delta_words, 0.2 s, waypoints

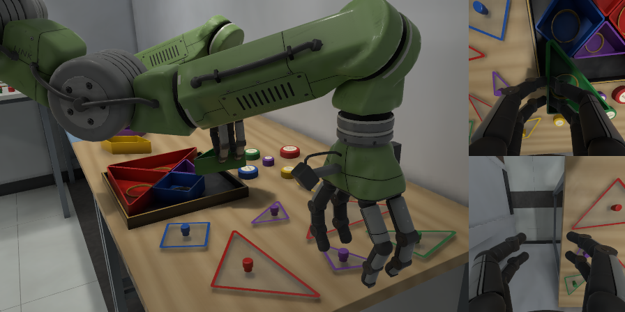R 135 309 443, 0 100 0, -46 0 89, 64, tips 18 -40 147, 18 40 147, -18 40 147, -18 -40 147. L -31 341 879, 0 100 0, -32 0 95, 0, tips 18 7 146, 18 -5 146, -18 -5 145, -18 7 146. Base. Camera 444, -2 36 93, 100 5 0

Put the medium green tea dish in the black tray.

R right 0 tipaway 0 open 1t500500500i500500500m500500500r500500500 L left 11 down 9 near 15 ccw 8t500478487i500532478m500531479r500466478 B500500500
